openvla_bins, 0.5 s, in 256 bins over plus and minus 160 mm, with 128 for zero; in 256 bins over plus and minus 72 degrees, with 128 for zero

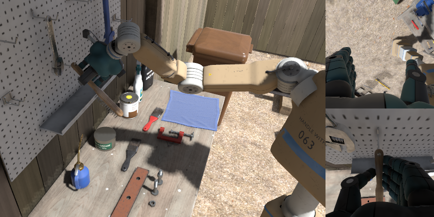R -278 -117 1091, -65 38 65, 38 -58 72, 15, tips 0 -23 180, 43 17 183, 14 17 183, -14 17 183, -43 17 183. L 549 351 264, -7 79 61, -45 -58 68, 156, tips 0 97 180, 43 -93 183, 14 -93 183, -14 -93 183, -43 -93 183. Camera 1110, 8 -79 -61

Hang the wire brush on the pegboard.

118 134 137 137 116 146 0 128 128 128 128 128 128 128 128 128 128 128 128 128 128 128 128 128 128 128 128 128 255 128 128 128 128 128 128 128 128 128 128 128 128 128 128 128
